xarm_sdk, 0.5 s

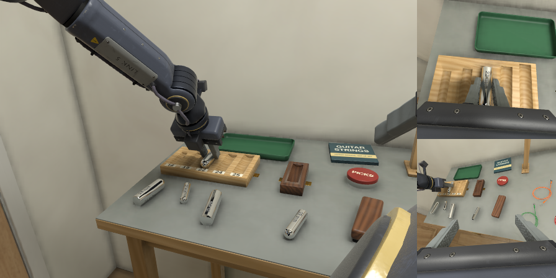R 393 -250 218, 65 38 -66, 27 -92 -27, 110. L 651 135 44, 54 0 -84, 0 -100 0, 22. Camera 24 -150 366, 84 38 -38, 39 -92 -7
right.set_servo_cartesian([393.2, -250.5, 218.2, -157.6, -44.8, 0.2])
right.set_gripper_position(850)
left.set_servo_cartesian([651.0, 135.1, 44.5, 179.7, -32.8, 0.4])
left.set_gripper_position(166)

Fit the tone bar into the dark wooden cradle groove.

right.set_servo_cartesian([392.8, -250.6, 218.4, -157.6, -44.9, 0.3])
left.set_servo_cartesian([651.1, 77.7, 90.9, 179.6, -32.9, 0.4])
left.set_gripper_position(0)
